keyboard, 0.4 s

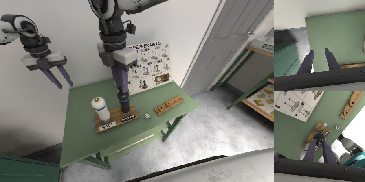R -63 267 273, 0 100 0, 77 0 -64, 23. L -380 329 360, 0 100 0, 91 0 41, 40. Base. Camera 470, 0 72 69, 100 0 0

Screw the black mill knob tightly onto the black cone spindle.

R> z23
